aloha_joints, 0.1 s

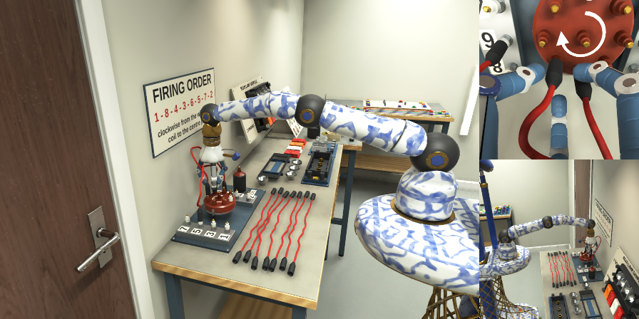R joints 1 68 -6 35 6 75 -65, 719 -28 128, 4 0 -100, 49 87 2, 34, tips 0 -25 147, 22 12 146, -22 13 147. Torso joints 579. Base. Camera 271 894 623, 32 -87 -37, -94 -34 -3
[0.015, 1.185, -0.099, 0.604, 0.099, 1.313, -1.130, 0.24, 0.000, -0.025, 0.147, 0.022, 0.012, 0.146, -0.022, 0.013, 0.147, 0.579, 0.000, 0.000, 0.000]

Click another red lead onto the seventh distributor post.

[0.024, 1.096, -0.096, 0.737, 0.100, 1.245, -1.151, 0.24, 0.000, -0.026, 0.147, 0.022, 0.013, 0.147, -0.023, 0.013, 0.147, 0.579, 0.000, 0.000, 0.000]
